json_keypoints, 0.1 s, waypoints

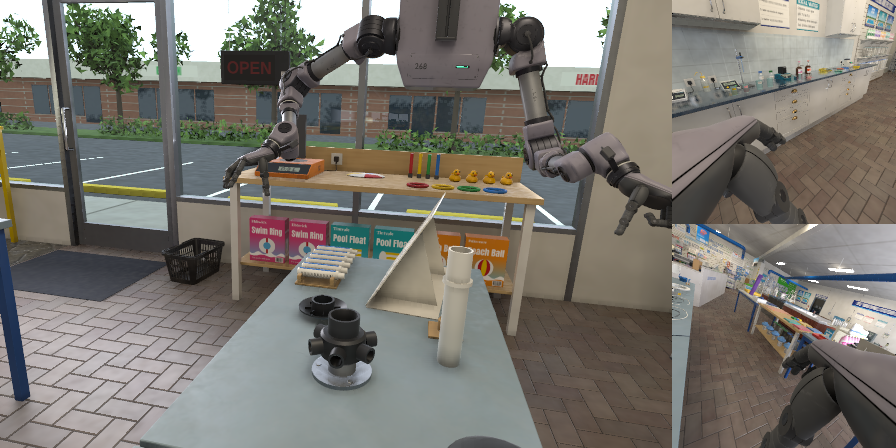R 322 -525 284, 38 0 -93, 65 -71 26, 96, tips 15 -12 123, 26 105 124, 5 106 125, -16 106 122, -40 102 103. L 527 440 293, 53 -12 -84, -36 -93 -9, 96, tips 15 12 123, 26 -105 124, 5 -106 125, -11 -39 71, -27 -37 64. Base. Camera 1478 -31 497, -95 -19 -25, -20 98 4
{"right": {"points": [276.9, -525.7, 394.6, 284.6, -484.2, 268.2, 360.1, -566.7, 298.9], "thumb": [15.0, -12.0, 123.1], "index": [25.9, 105.4, 124.4], "middle": [5.0, 106.3, 125.3], "ring": [-16.1, 106.2, 121.8], "little": [-39.7, 102.0, 103.2]}, "left": {"points": [463.9, 454.6, 394.2, 506.4, 386.0, 288.1, 548.1, 493.8, 298.6], "thumb": [15.0, 12.2, 123.0], "index": [25.9, -105.4, 124.4], "middle": [5.0, -106.2, 125.3], "ring": [-11.1, -39.2, 70.9], "little": [-26.9, -37.1, 64.3]}, "base": [0.0, 0.0, 0.000]}

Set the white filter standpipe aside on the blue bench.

{"right": {"points": [276.9, -525.7, 394.6, 284.6, -484.2, 268.1, 360.1, -566.7, 298.9]}, "left": {"points": [467.7, 445.1, 394.7, 510.1, 376.5, 288.6, 551.8, 484.3, 299.1], "thumb": [15.0, 7.3, 124.0], "index": [25.4, -100.4, 125.5], "middle": [5.0, -100.7, 125.3], "ring": [-11.1, -40.0, 66.0], "little": [-27.1, -38.0, 60.7]}}
